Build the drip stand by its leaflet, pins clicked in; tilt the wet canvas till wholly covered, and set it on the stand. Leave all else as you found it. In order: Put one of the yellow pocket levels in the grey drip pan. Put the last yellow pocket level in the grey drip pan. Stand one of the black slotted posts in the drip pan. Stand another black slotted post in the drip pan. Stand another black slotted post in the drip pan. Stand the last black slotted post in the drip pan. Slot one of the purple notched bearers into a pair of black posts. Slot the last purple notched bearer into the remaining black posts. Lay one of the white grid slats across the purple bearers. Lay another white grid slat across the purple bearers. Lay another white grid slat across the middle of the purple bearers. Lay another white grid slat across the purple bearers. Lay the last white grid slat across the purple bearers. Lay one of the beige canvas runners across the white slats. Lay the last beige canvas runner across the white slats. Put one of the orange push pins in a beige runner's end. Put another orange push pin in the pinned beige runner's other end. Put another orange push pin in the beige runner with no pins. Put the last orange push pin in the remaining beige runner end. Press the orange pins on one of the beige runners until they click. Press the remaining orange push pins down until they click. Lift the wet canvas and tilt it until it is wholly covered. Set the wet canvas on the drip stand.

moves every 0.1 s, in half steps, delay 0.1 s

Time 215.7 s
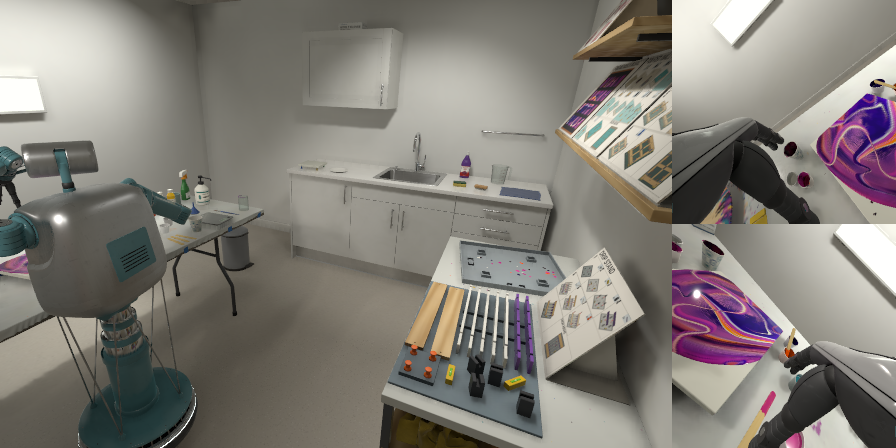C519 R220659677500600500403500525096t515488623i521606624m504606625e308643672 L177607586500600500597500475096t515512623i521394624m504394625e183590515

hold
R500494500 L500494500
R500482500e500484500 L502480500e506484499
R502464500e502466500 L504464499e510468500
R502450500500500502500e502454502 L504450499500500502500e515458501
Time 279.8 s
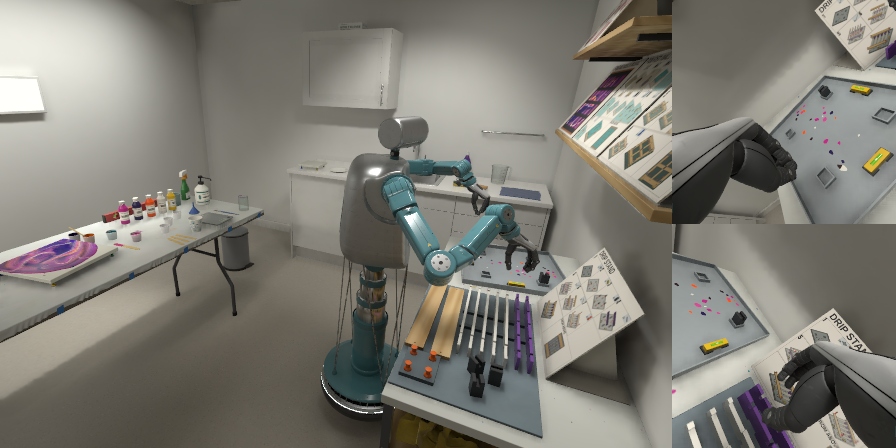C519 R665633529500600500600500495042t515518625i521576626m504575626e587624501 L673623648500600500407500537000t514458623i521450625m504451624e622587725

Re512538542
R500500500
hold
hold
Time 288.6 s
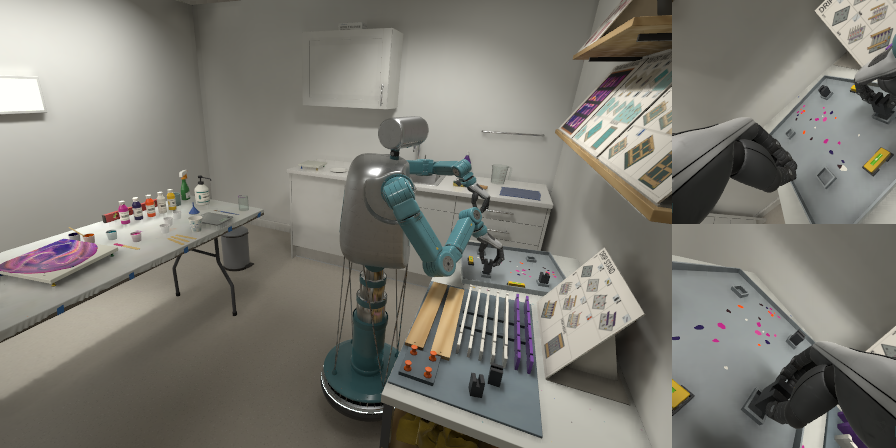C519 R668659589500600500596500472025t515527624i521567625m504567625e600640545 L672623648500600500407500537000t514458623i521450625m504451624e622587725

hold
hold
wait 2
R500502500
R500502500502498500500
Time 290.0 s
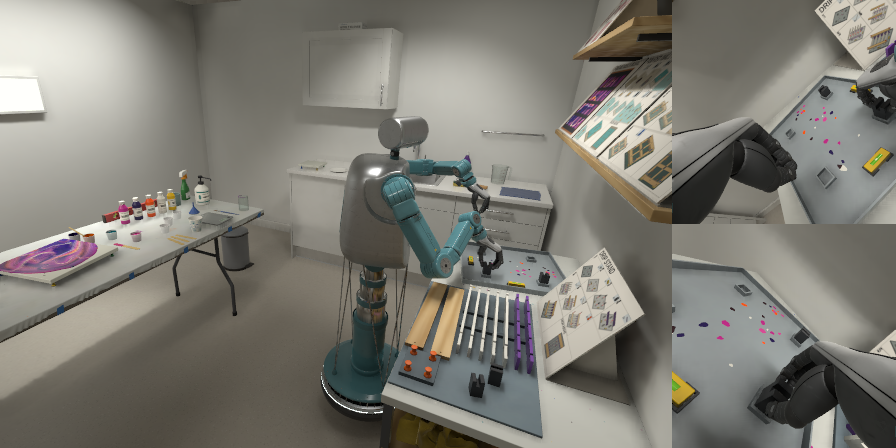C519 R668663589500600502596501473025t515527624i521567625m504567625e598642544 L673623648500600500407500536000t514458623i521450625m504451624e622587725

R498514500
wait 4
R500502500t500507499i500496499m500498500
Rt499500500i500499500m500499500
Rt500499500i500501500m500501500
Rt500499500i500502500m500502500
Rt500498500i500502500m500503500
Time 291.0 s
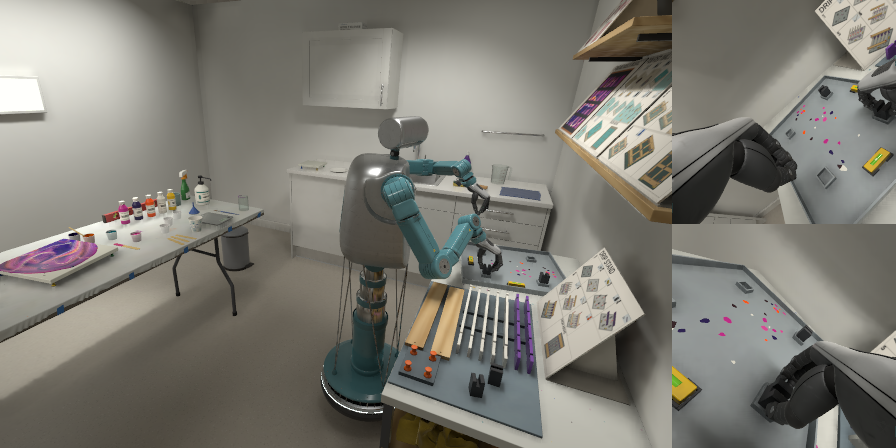C519 R667664589500600502596500473028t515525625i521568626m504568625e597642544 L673623648500600500407500537000t514458623i521450625m504451624e622587725

Rt500497500i500503500m500503500
Rt500493500i500506500m500506500
hold
hold
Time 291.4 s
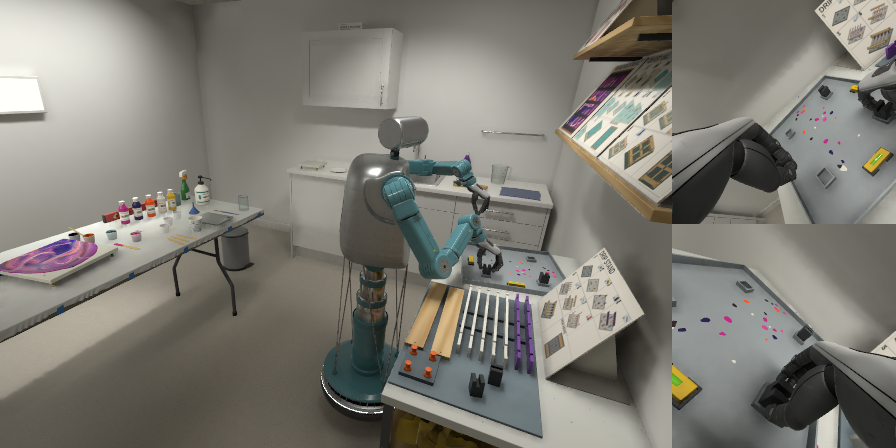C519 R667665589500600502596501473040t515520625i521574626m503574626e597642544 L673623648500600500407500537000t514458623i521450625m504451624e622587725

hold
Rm501500500
hold
R500496500
R500490500
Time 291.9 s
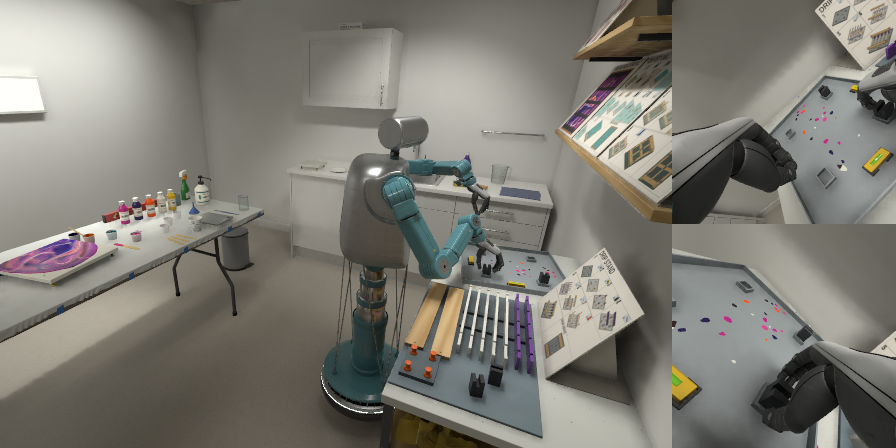C519 R667664589500600502596500473042t515518625i521575626m504575626e597642544 L673623648500600500407500537000t514458623i521450625m504451624e622587725

R502472498
R503450495
R508430482502500500500e537472481
R516416462502502498500e544460459
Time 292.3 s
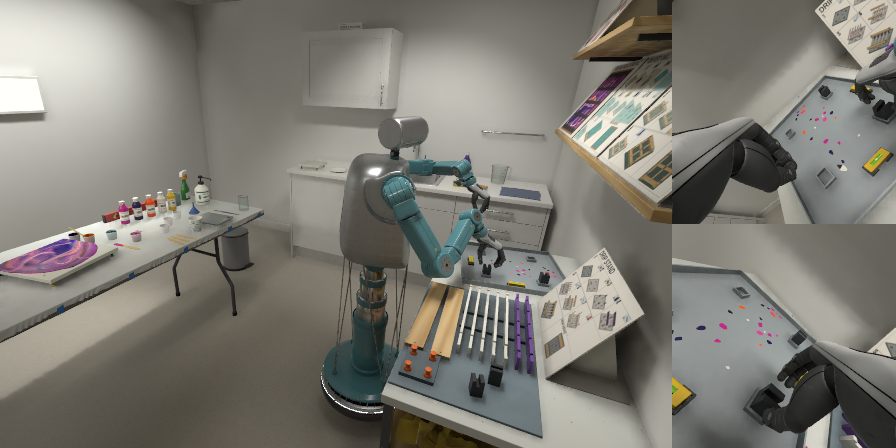C519 R668655588501600503596500473043t515518625i521575626m504575626e602639543 L672623649500600500407500536000t514458623i521450625m504451624e622587725

R526410433503502493500e537460446
R532408408506502490500
R534410390507502486500
R534408379509504484500
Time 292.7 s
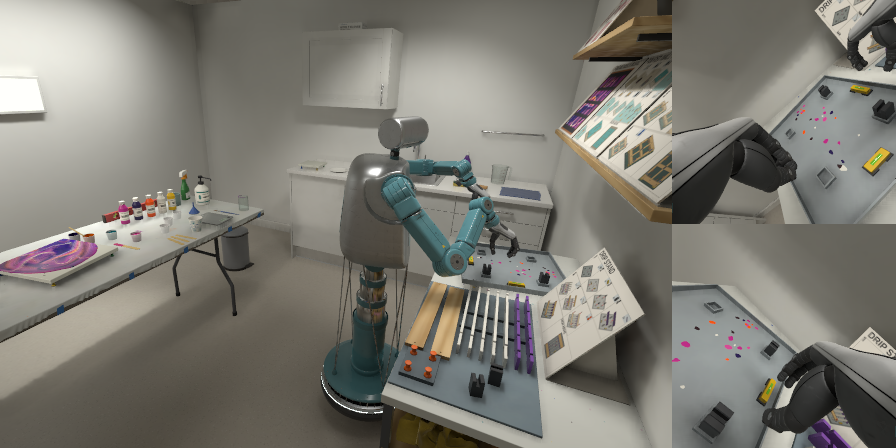C519 R675634567509599507596493471043t515518625i521575626m504575626e607632530 L673623648500600500407500537000t514458623i521450625m504451624e622587725

R529418374508504482500
R524434373508504482500
R518456371507504484500
R511478370507504484500
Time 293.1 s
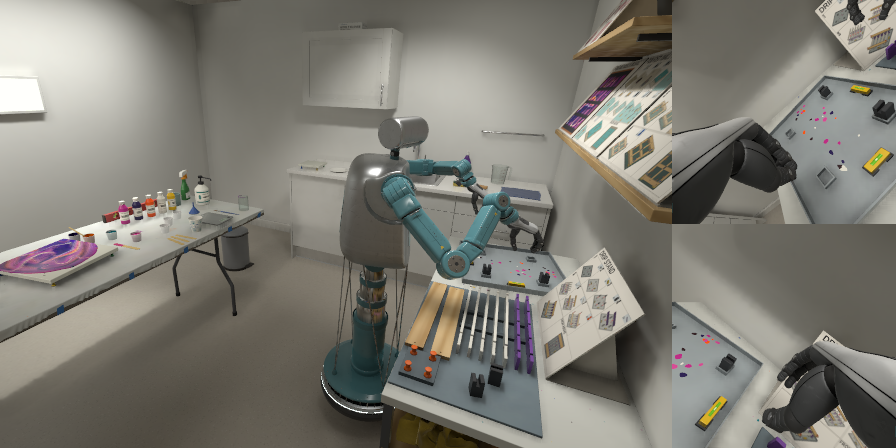C519 R680622544520597512594485468043t515518625i521575626m504575626e602627516 L673623648500600500407500537000t514458623i521450625m504451624e622587725

R503494370507504486500
R495500372506504488500
R485500372504504491500
R477500374502504491500
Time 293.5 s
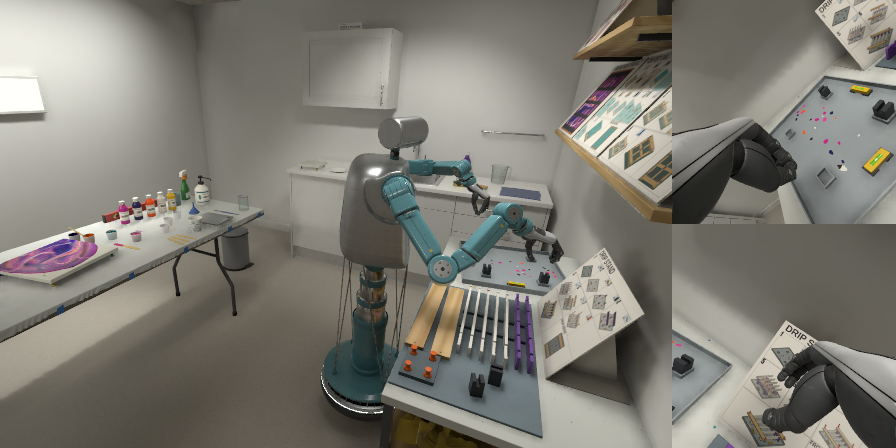C519 R680621518528595516591479465043t515518625i521575626m504575626e589626504 L673623648500600500407500537000t514458623i521450625m504451624e622587725

R468500376499504496500
R460502378498504500500
R451502382498504502500
R443500386497506505500
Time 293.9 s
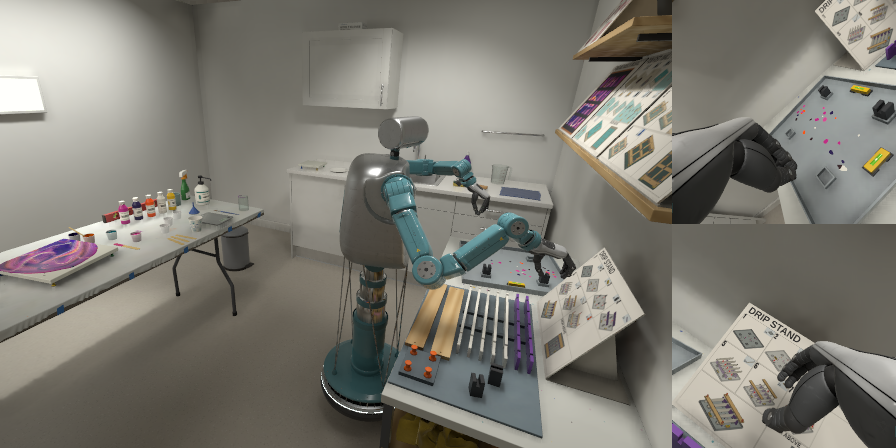C519 R672621492530594515590477463043t515518625i521575626m504575626e576623496 L673623648500600500407500537000t514458623i521450625m504451624e622587725

R434500392495504507500
R427500398494504512500
R421502403493504514500
R415504407491504516500
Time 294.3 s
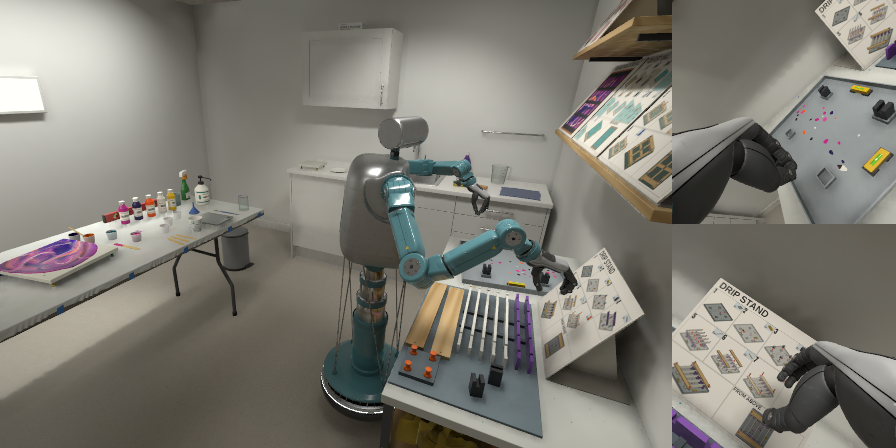C519 R657621470524596511590482461043t515518625i521575626m504575626e566619491 L673623648500600500407500537000t514458623i521450625m504451624e622587725

R411518414492504518500
R406536419492504520500
R403558424492504520500
R399576427492504520500
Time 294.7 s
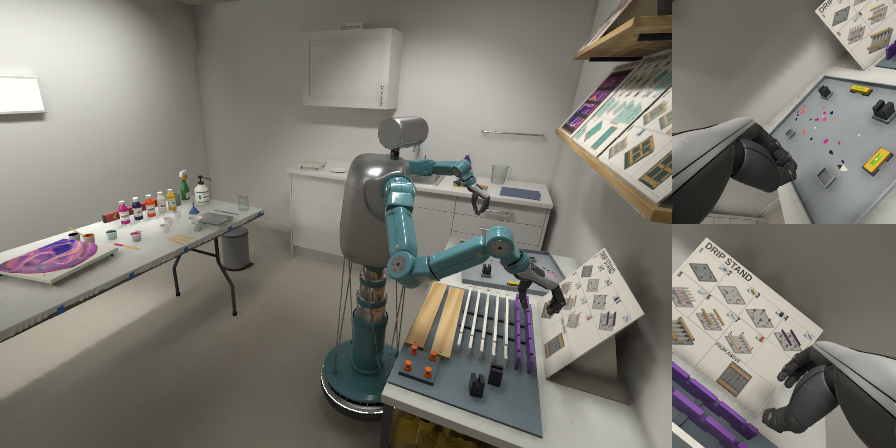C519 R637628453512599505591491460043t515518625i521575626m504575626e557619491 L673623648500600500407500537000t514458623i521450625m504451624e622587725

R401588434492502518500
R409592445493502516500
R427584457496502511500
R451570472497502507500
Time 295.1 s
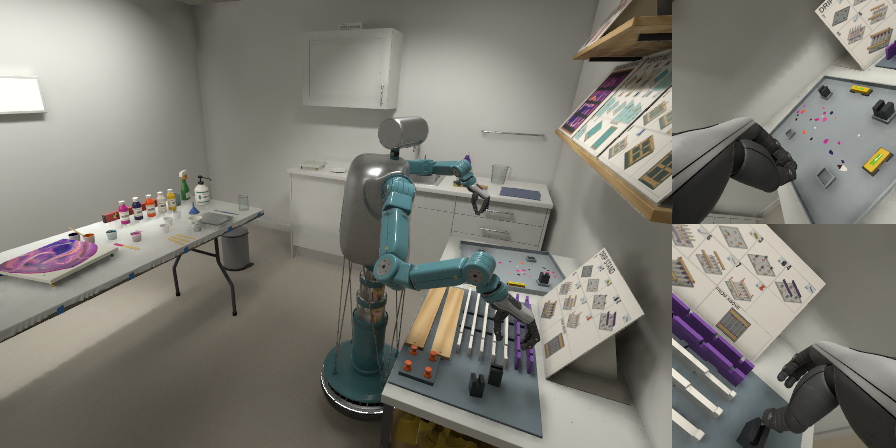C519 R618646441502600501591499459043t515518625i521575626m504575626e548623495 L672623648500600500407500537000t514458623i521450625m504451624e622587725

R472550486
R488528494498502502500
R498512498
R500504500
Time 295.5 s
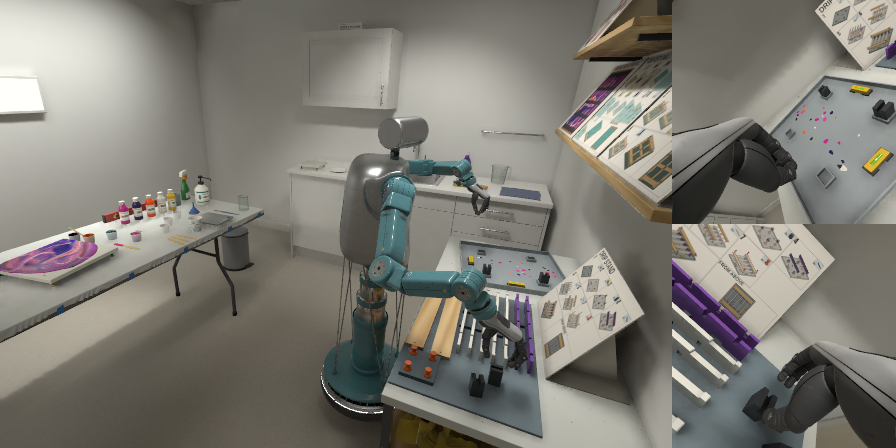C519 R615653439500600500591500458043t515518625i521575626m504575626e547625497 L673623648500600500407500536000t514458623i521450625m504451624e622587725

hold
hold
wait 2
R502512502
R502526502
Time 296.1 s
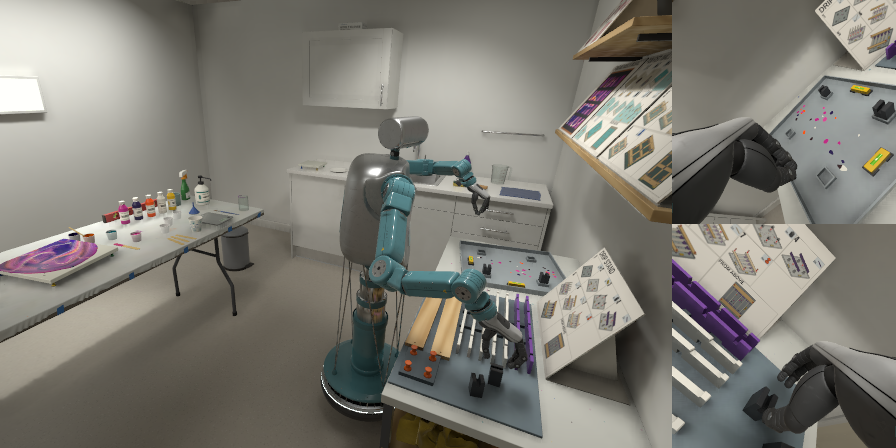C519 R615654439500600500591500458043t515518625i521575626m504575626e547626498 L673623648500600500407500537000t514458623i521450625m504451624e622587725

R500538500
R500540500
R500538500
R500532500
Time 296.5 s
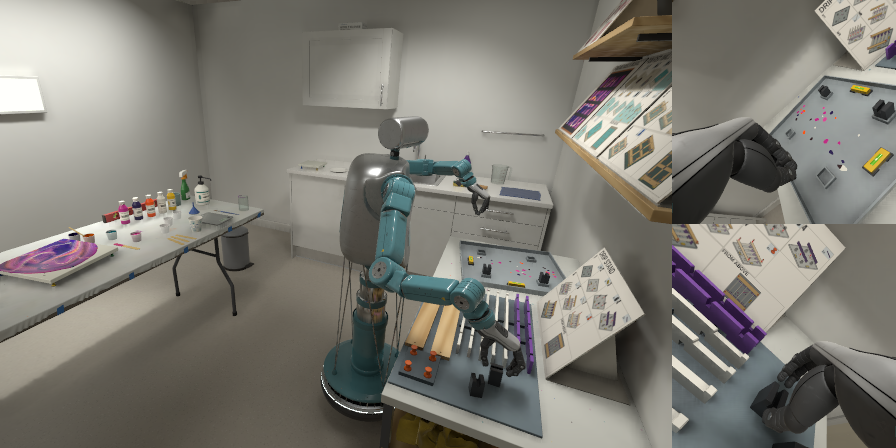C519 R615663439500600500591500458043t515518625i521575626m504575626e547628500 L673623648500600500407500537000t514458623i521450625m504451624e622587725

R498518500498498500500
hold
R500500500500500500500
hold
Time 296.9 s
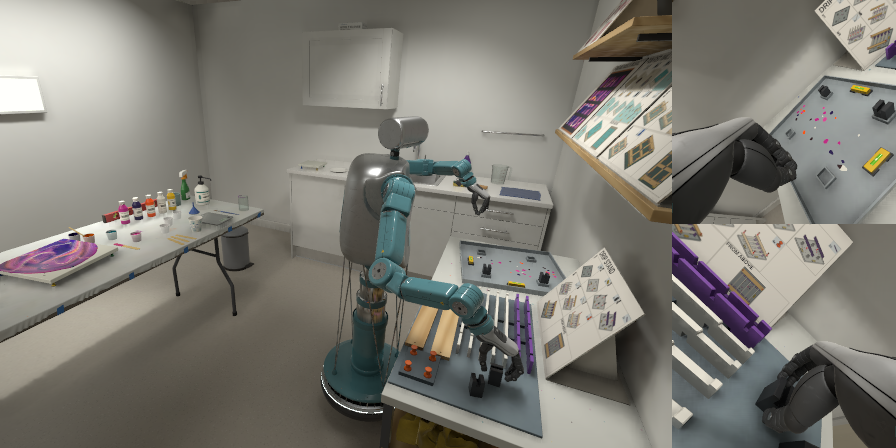C519 R615664439500600500591500459043t515518625i521575626m504575626e547629500 L672623648500600500407500537000t514458623i521450625m504451624e622587725

hold
Rt500506500i500495500m500495500
hold
Ri500494500m500494500
Rt500505500i500494500m500494500
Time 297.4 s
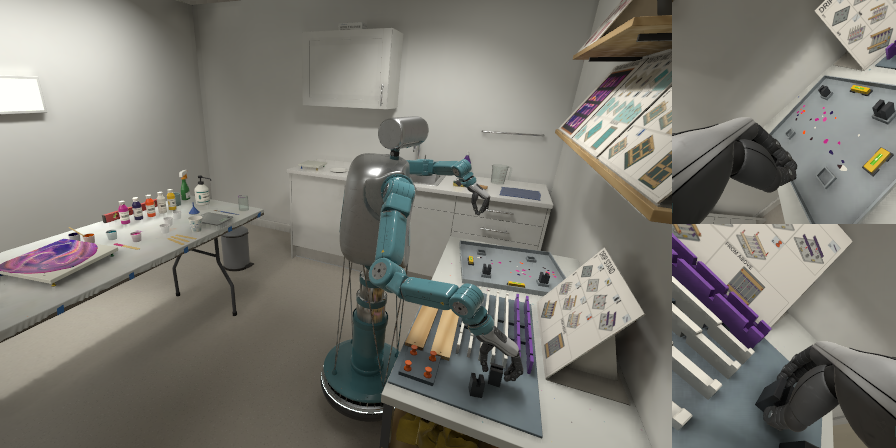C519 R615664439500600500591500458033t515523625i521571626m504571626e547629500 L673623648500600500407500537000t514458623i521450625m504451624e622587725

Rt500504500i500494500m500494500
Rt500505500i500494500m500494500
Rt500503499i500498499m500499499
Rt501508498i500496499m500498499
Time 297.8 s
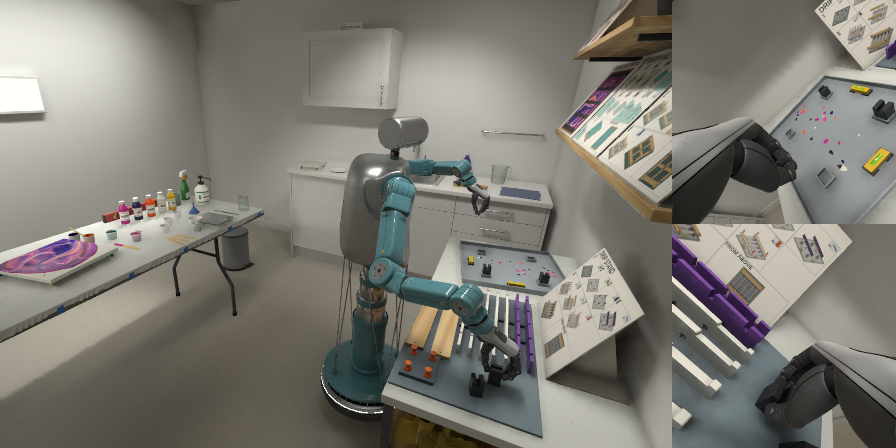C519 R615664439500600500591500458027t515524625i521566626m504566626e547629500 L673623648500600500407500536000t514458623i521450625m504451624e622587725

Rt501514496i500493497m500497498
Ri499492497m500496498
R500496500t501514496i499491497m500495498
R500490500t501513497
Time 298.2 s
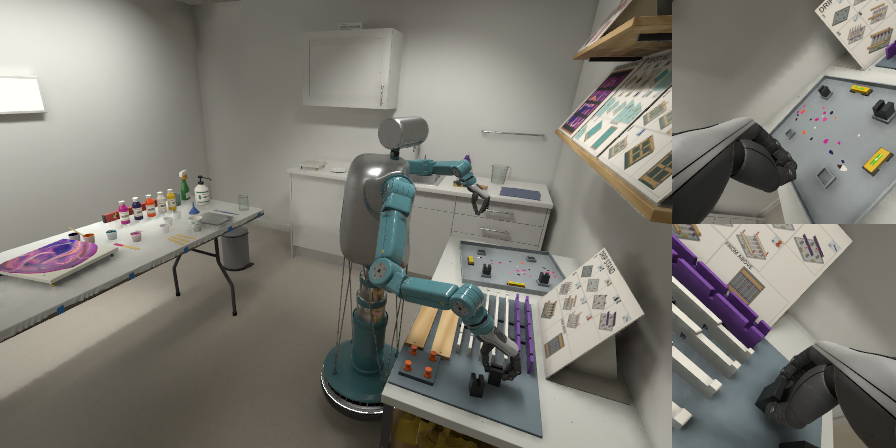C519 R615664439500600500591500458025t515526624i521566625m504567625e547629500 L673623648500600500407500537000t514458623i521450625m504451624e622587725

R502472508500496500500i500491498
R506450517500492500500
R513432538500484500500
R522426563500476500500
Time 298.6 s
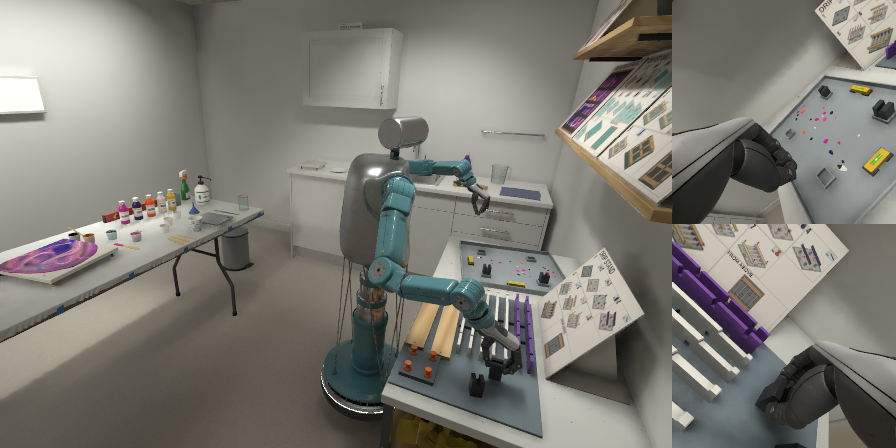C519 R615657441500600500593500462025t515526624i521566625m504566625e546627499 L672623648500600500407500537000t514458623i521450625m504451624e622587725

R530438586500468500500
R536460603500460500500
R538480614502456500500
R540494622502454500500
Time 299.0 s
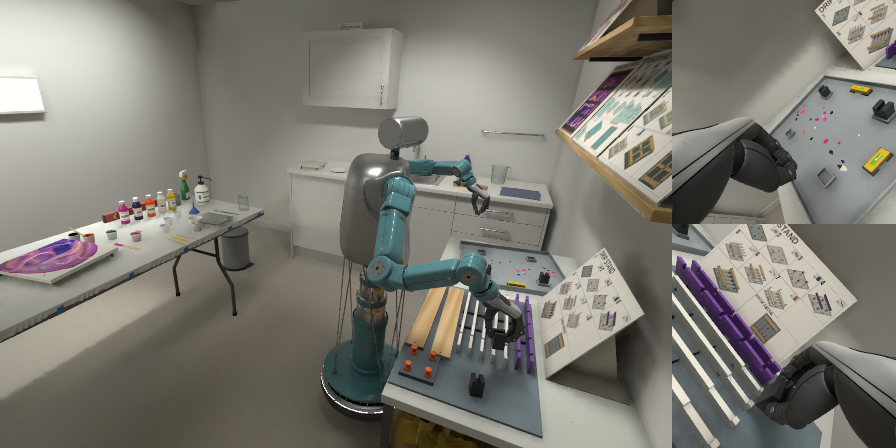C519 R622646460500600499599500485025t515526624i521566625m504566625e545627499 L673623648500600500407500536000t514458623i521450625m504451624e622587724

R541500624502454500500
R543500624502456500500
R543500624502456500500
R543500626502458500500
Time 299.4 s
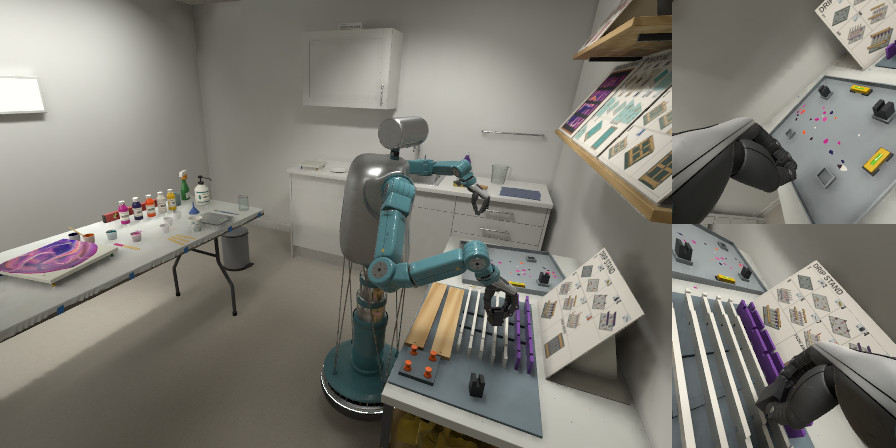C519 R630645485500600499599500517025t515526624i521566625m504566625e547628500 L672623648500600500407500536000t514458623i521450625m504451624e622587724

R543500626502460500500
R543500624502460500500
R543500624502460500500e555504498
R543500624502462500500e564508504
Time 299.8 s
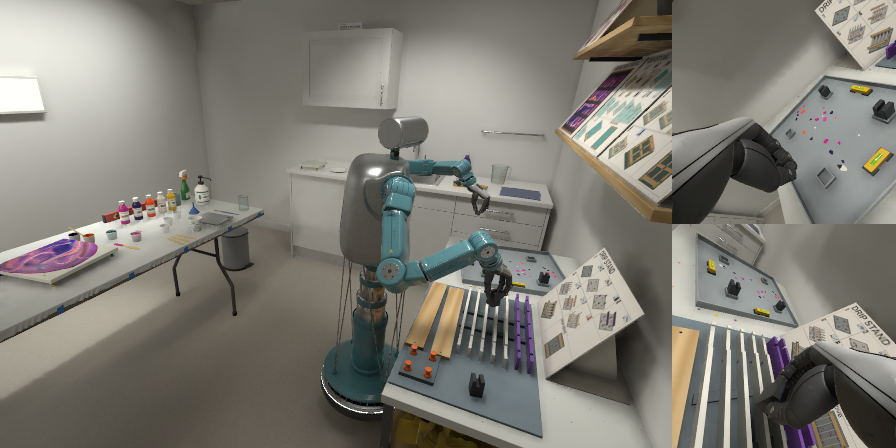C519 R638645510500600499590501544025t515526624i521566625m504566625e556628498 L672623648500600500407500536000t514458623i521450625m504451624e622587724

R543500626502466500500e574508508
R543500626502466500500e580510517
R543500626502466500500e586514528
R543500624502468500500e591516541
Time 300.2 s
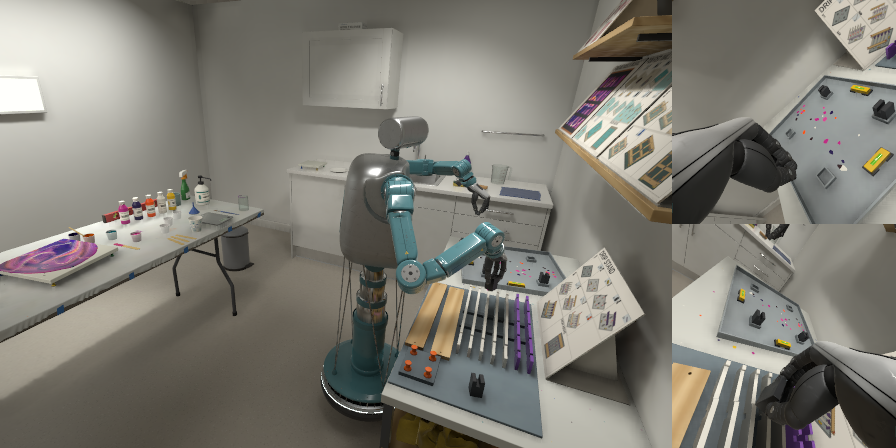C519 R647645536500600499576501565025t515526624i521566625m504566625e572630502 L673623648500600500407500536000t514458623i521450625m504451624e622587724

R543500624502470500500e592518551
R543498626502472500500e590516562
R543498626502472500500e587510568
R543498624502474498500e582506574
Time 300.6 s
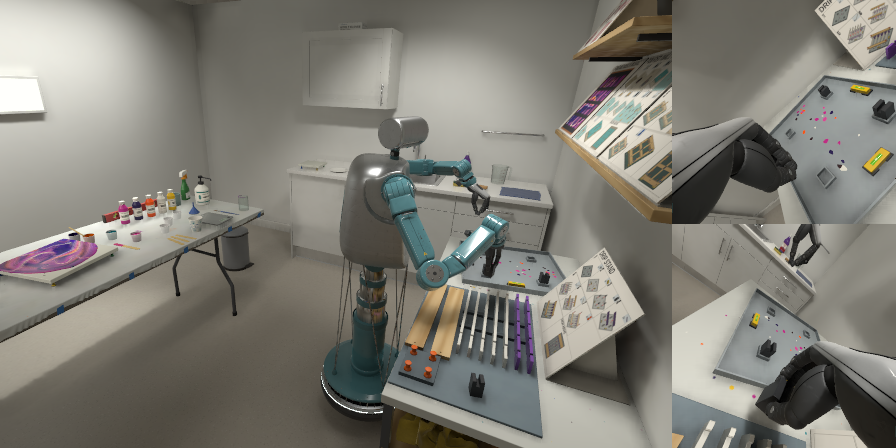C519 R655645561499600499561501580025t515526624i521566625m504566625e592633514 L673623648500600500407500536000t514458623i521450625m504451624e622587724

R540500622502476498500
R540500622502478500500
R543500624502480500500
R543500624502480498500
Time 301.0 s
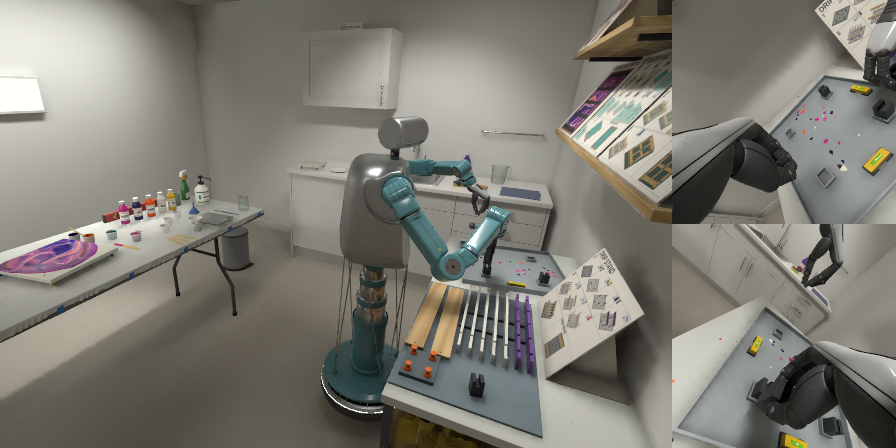C519 R664645587499600500546501589025t515526624i521566625m504566625e607632531 L673623648500600500407500536000t514458623i521450625m504451624e622587724

R541498624502482498500e561468580
R541498624500484500500e564448565
R542502622502486500500e559446571
R542510620502488498500e545454588
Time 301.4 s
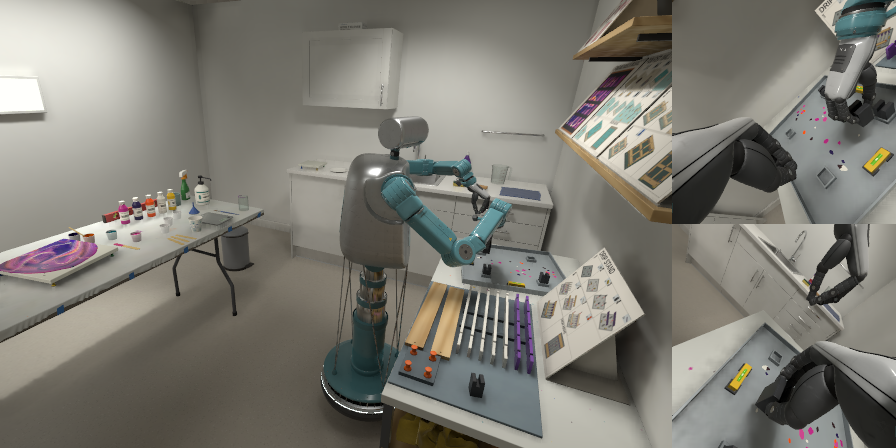C519 R672645613499600499534501594025t515526624i521566625m504566625e620622547 L673623648500600500407500536000t514458623i521450625m504451624e622587724

R540524620502492498500e533454593
R536540615502494498500e532442585
R532554593502496500500e523444575
R526560568e511458565
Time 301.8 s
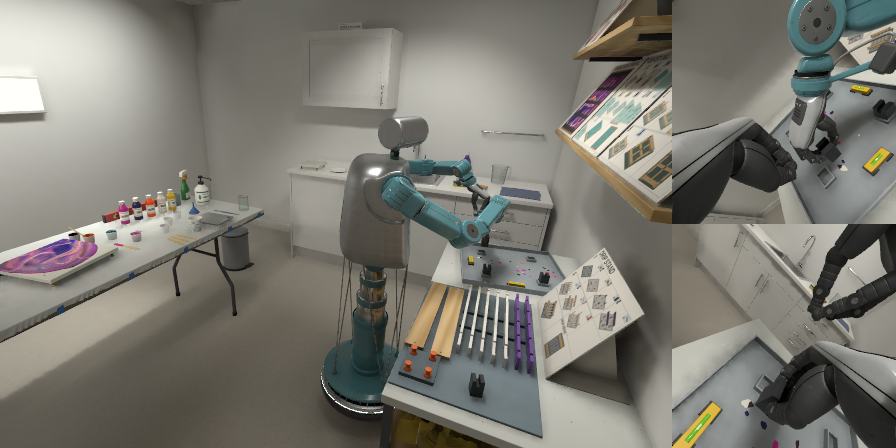C519 R680651637499600499528501596025t515526624i521566625m504566625e627611565 L672623648500600500407500536000t514458623i521450625m504451624e622587725

R518550541e503474549
R511530520e499488525
R506514507e499496506
R500506502502500498500e500502500
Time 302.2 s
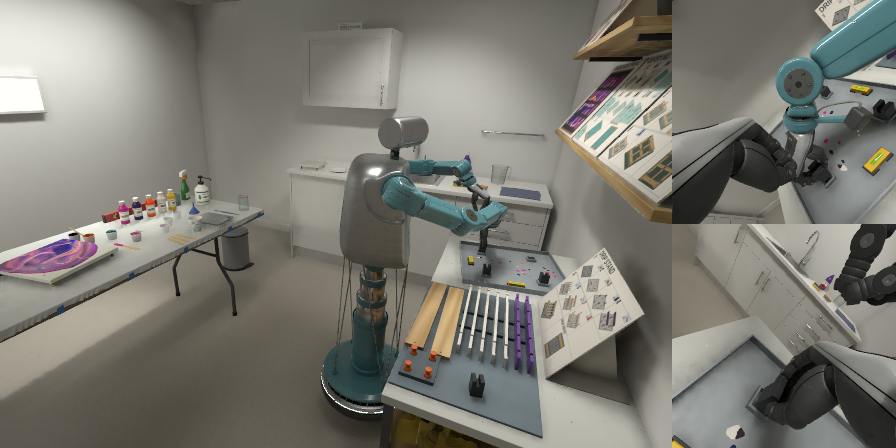C519 R683660644499600500528501596025t515526624i521566625m504566625e627607572 L672623648500600500407500537000t514458623i521450625m504451624e622587725

hold
hold
hold
hold
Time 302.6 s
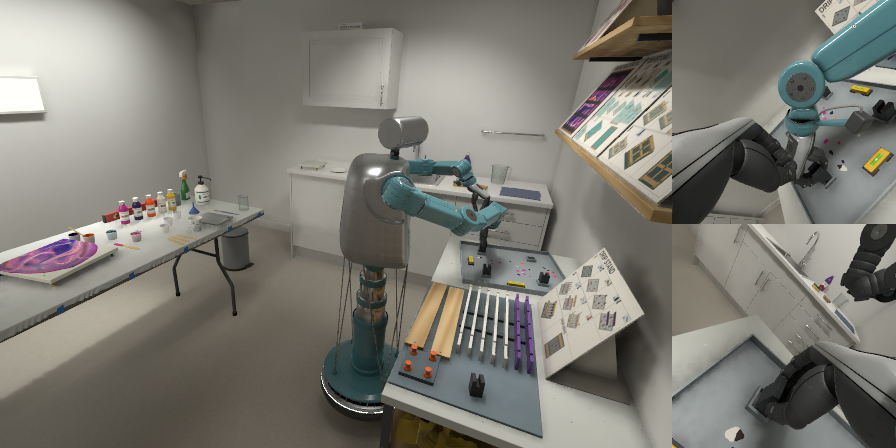C519 R683660644500600500528500596025t515526624i521566625m504566625e627607572 L672623648500600500407500537000t514458623i521450625m504451624e622587725

R500502500500498502500
R498504502
R498506502e503492503
R500508500e506492501
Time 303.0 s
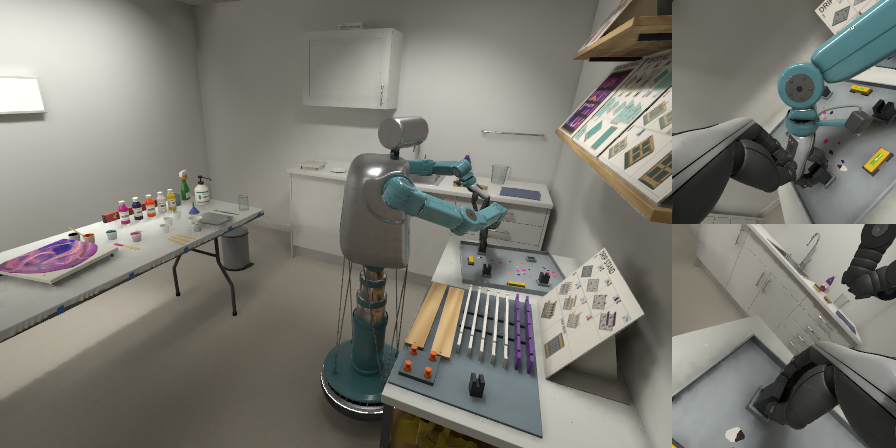C519 R683661645500600500527500596025t515526624i521566625m504566625e627607573 L673623648500600500407500536000t514458623i521450625m504451624e622587725

R502510498e504494501
R500510500e503500503
R500516500e501500506
R500520500e500502508
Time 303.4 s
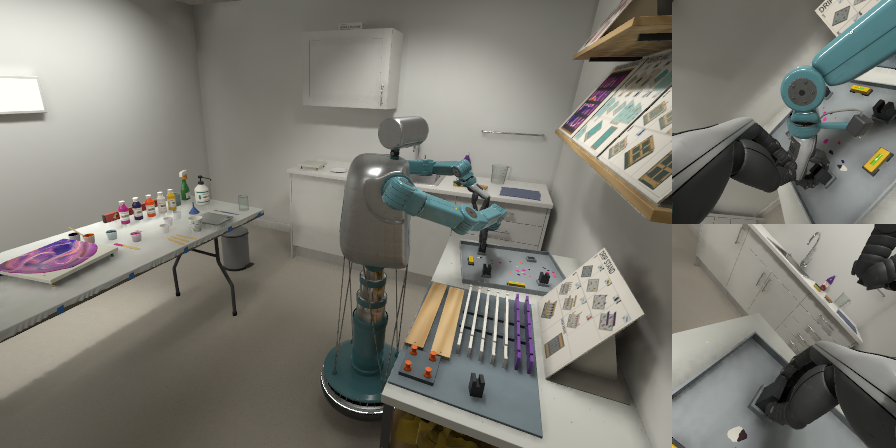C519 R683664645499600500527500596025t515526624i521566625m504566625e627606573 L673623648500600500407500536000t514458623i521450625m504451624e622587725

R500514500e499500506
Re501502504
hold
hold
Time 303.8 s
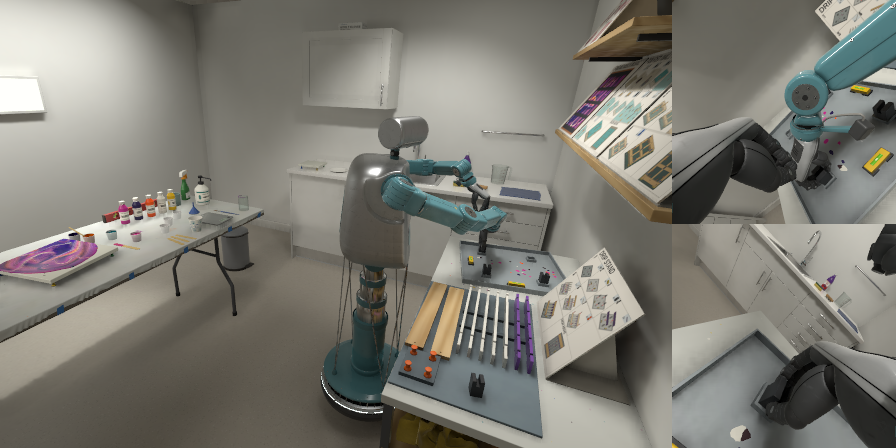C519 R683665645500600500527500596025t515526624i521566625m504566625e627606574 L673623648500600500407500537000t514458623i521450625m504451624e622587725

R500502500
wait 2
Rt500507498i500495499m500498499
Rt501500500i500499500m500499500
Rt500499500i500501500m500501500
Rt500499500i500502500m500502500
Rt500498500i500502500m500503500
Rt500497500i500503500m500503500
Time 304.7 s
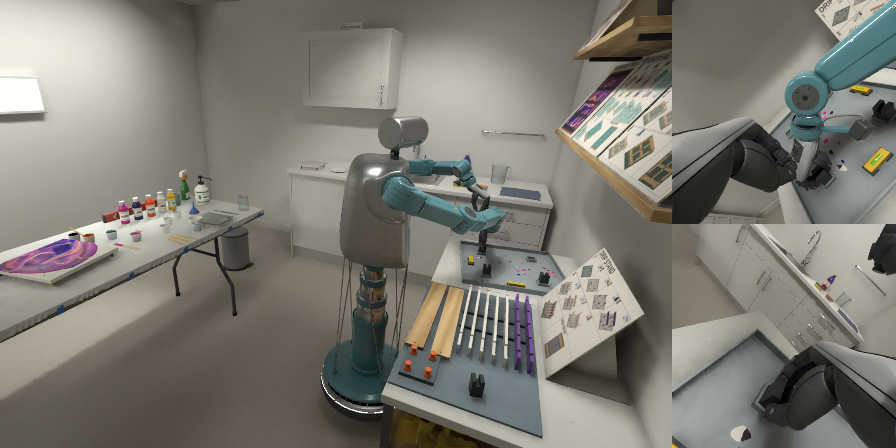C519 R683666645499600500527500596030t515524624i521568625m504569625e627606574 L673623648500600500407500537000t514458623i521450625m504451624e622587725

Rt500494500i500507500m500507500
Rt500495500
hold
hold
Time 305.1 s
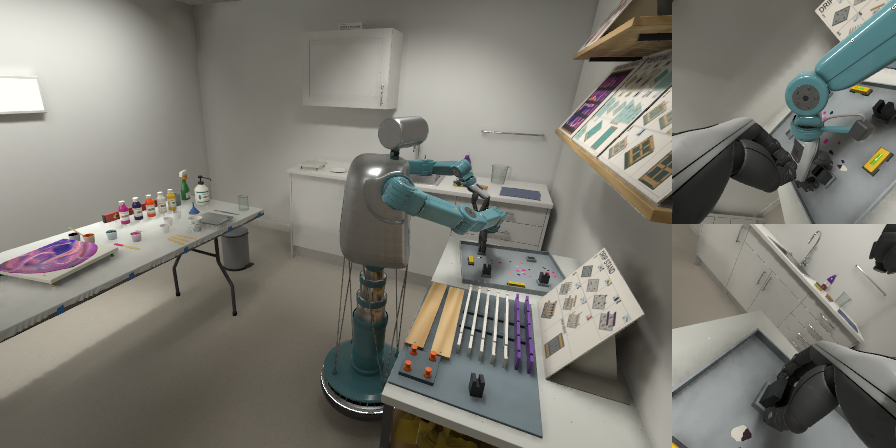C519 R683666645499600500527500596042t515518624i521575625m504575625e627606574 L673623648500600500407500537000t514458623i521450625m504451624e622587725

R500496500
R500490500
R502470498e512480483
R502446491500502500500e523466466
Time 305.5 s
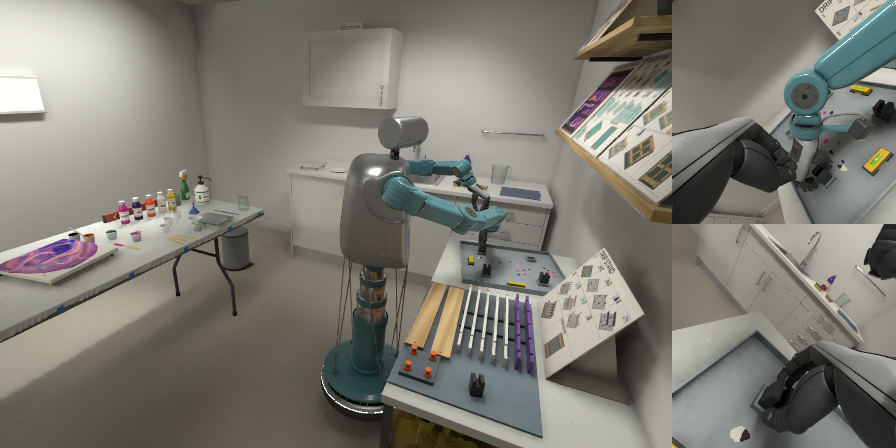C519 R683663645500600500527500596042t515518624i521575625m504575625e628605572 L673623648500600500407500537000t514458623i521450625m504451624e622587725

R506426474502506502500e524464441
R511416448507514505500
R516424418516524509500
R518444389523532511500
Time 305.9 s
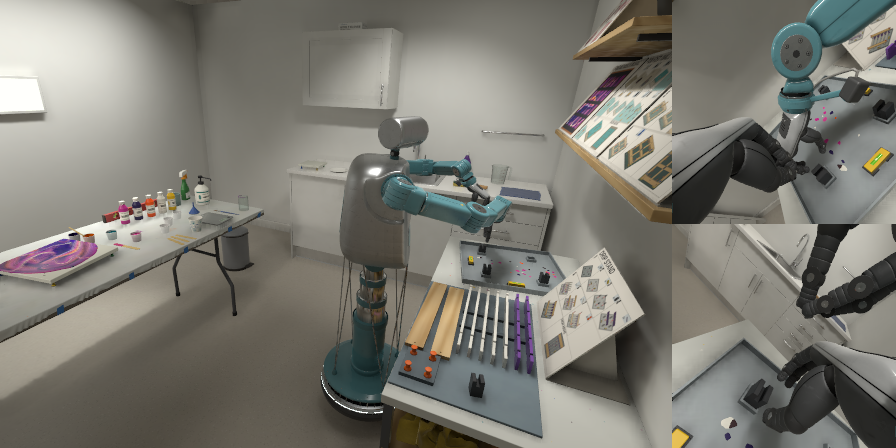C519 R685647635498600506536496593042t515518624i521575625m504576625e632599556 L673623649500600500407500537000t514458623i521450625m504451624e622587725

R514468372527536510500
R510488362531540509500e458528354
R503500362528542506500
R495502362523542503500
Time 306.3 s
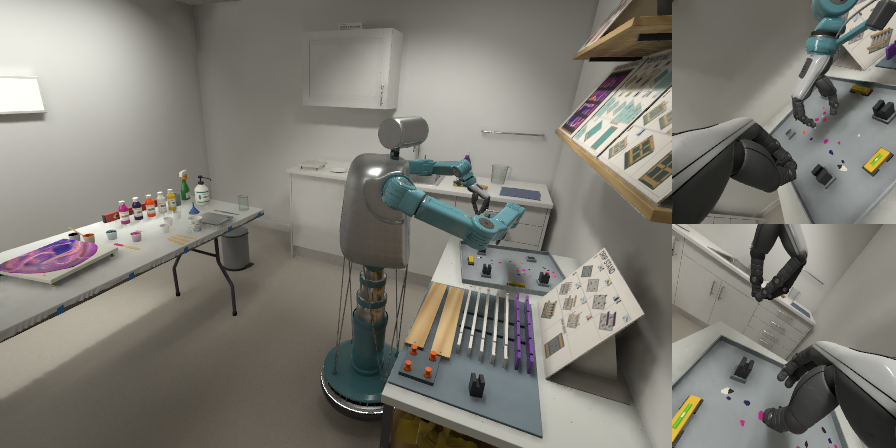C519 R687643608497596526561481577042t515518624i521575625m504576625e625604526 L673623648500600500407500537000t514458623i521450625m504451624e622587725

R485502364515540503500
R480502365507542503500
R472500369498542500500
R465500373490542502500
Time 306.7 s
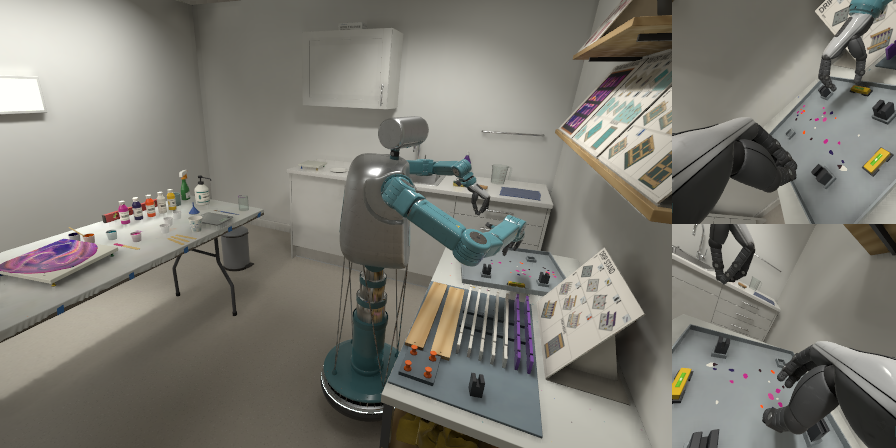C519 R684643580505595532581477554042t515518624i521575625m504576625e608605503 L673623648500600500407500537000t514458623i521450625m504451624e622587725

R458500378483540506500
R452500380476540510500
R447500385472540513500
R444500390473540514500
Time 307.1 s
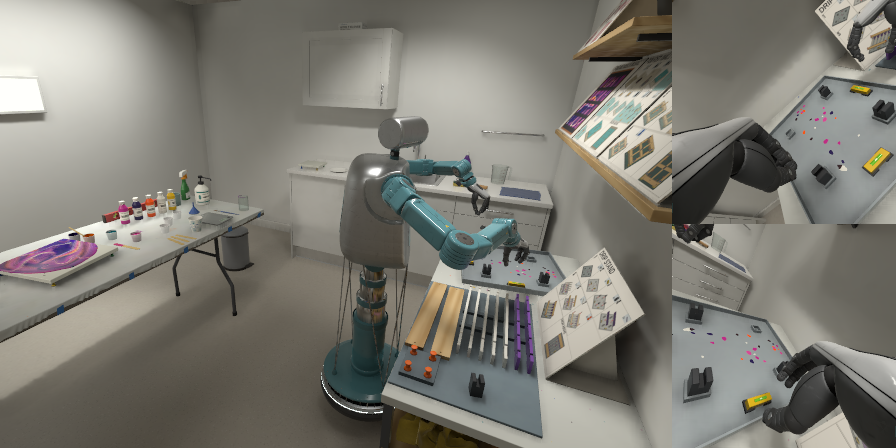C519 R674642555508599515594488531042t515518624i521575625m504576625e594599490 L673623648500600500407500537000t514458623i521450625m504451624e622587725

R445500402477536516500e454462467
R453500420483528514500e461466474
R467502446488520509500
R481502470493510506500
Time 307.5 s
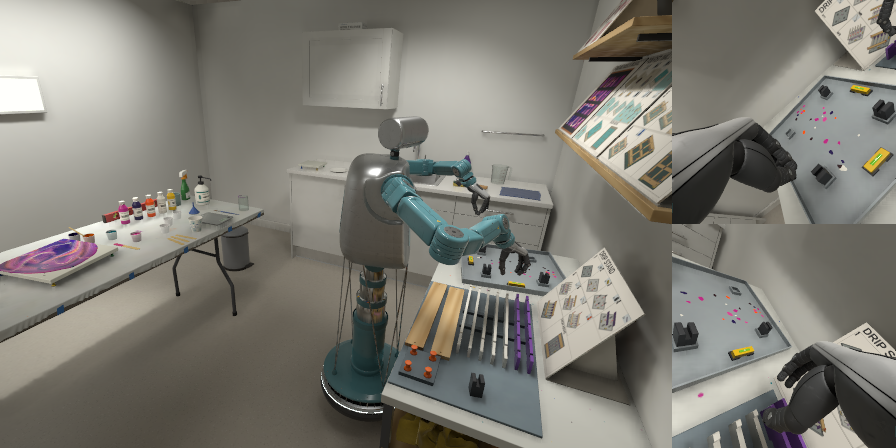C519 R664643537501600502599498511042t515518624i521575625m504576625e585593484 L672623648500600500407500536000t514458623i521450625m504451624e622587725

R491500488497504503500
R497500497
hold
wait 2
Re497524505
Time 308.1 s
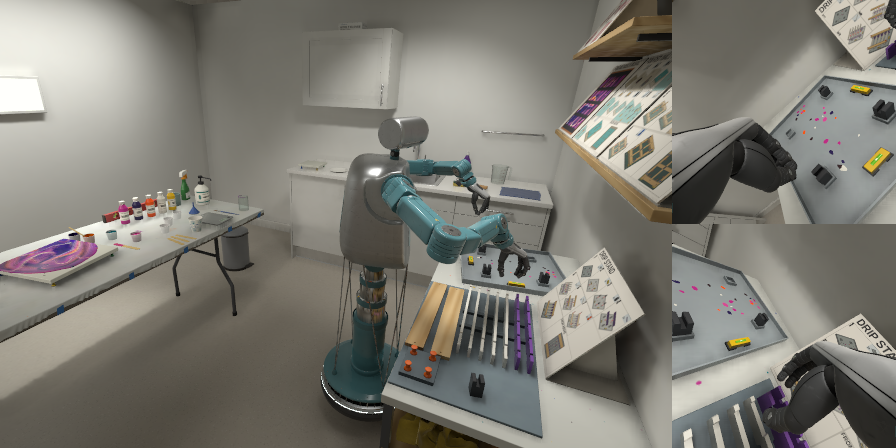C519 R663643536500600500600500509042t515518624i521575625m504576625e584592484 L673623648500600500407500536000t514458623i521450625m504451624e622587725

Re494538508
Re495548513
Re493550514
Re496554519
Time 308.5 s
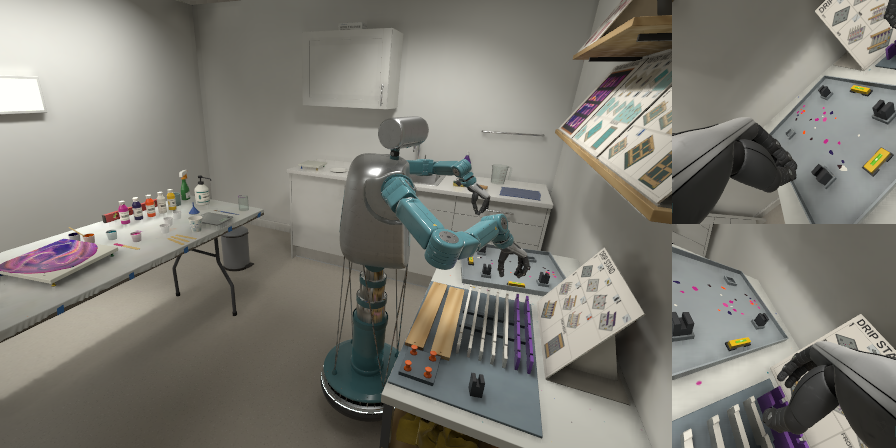C519 R663643536500600500600500509042t515518624i521575625m504576625e583601486 L672623648500600500407500537000t514458623i521450625m504451624e622587725

Re497558523
Re496562530
Re498566535
R500500500e500570543
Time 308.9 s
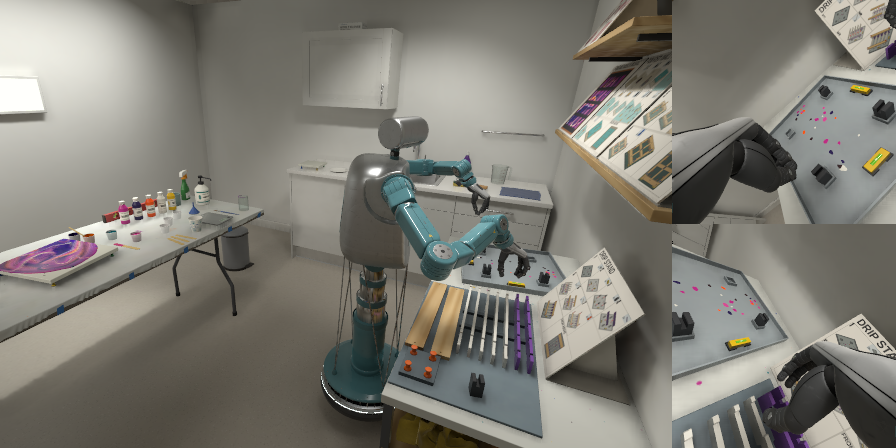C519 R663643536500600501600500509042t515518624i521575625m504576625e582614492 L673623648500600500407500537000t514458623i521450625m504451624e622587725

Re503572551
Re505570556
Re508568564
Re510564572
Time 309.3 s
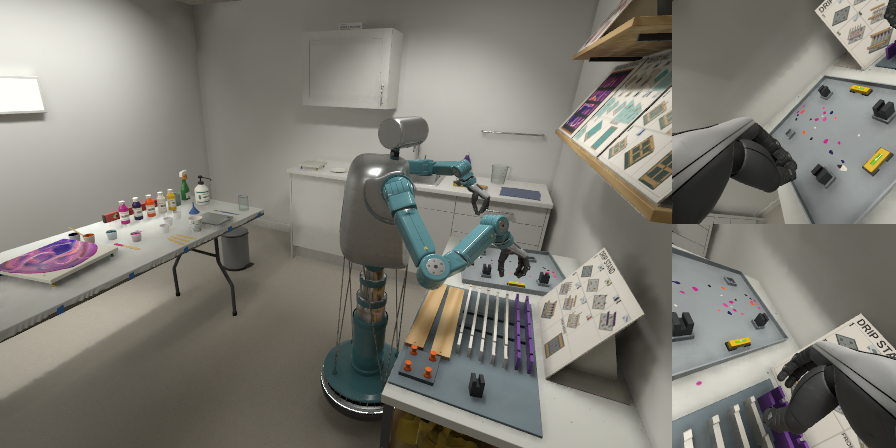C519 R663643536500600501600500509042t515518624i521575625m504576625e582629503 L673623648500600500407500536000t514458623i521450625m504451624e622587725

Re513556575
Re510536553
hold
hold
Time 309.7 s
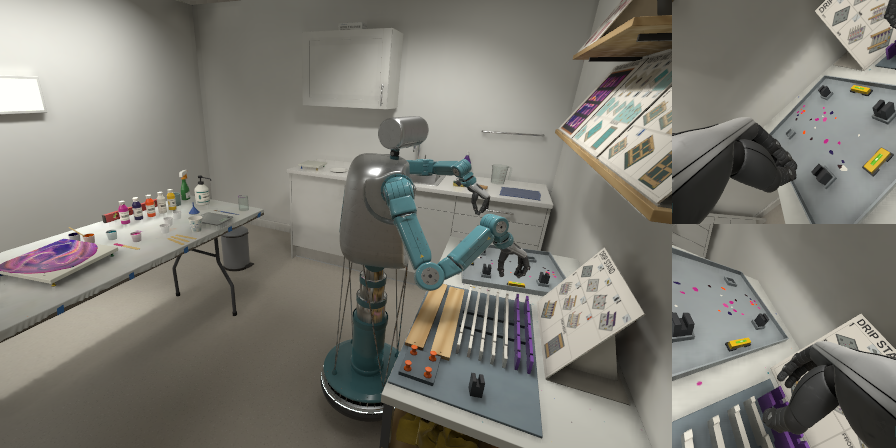C519 R663643536500600501600500509042t515518624i521575625m504576625e584637514 L673623648500600500407500536000t514458623i521450625m504451624e622587725

R500500498
R497500495
R493500489500502500500
R481500470
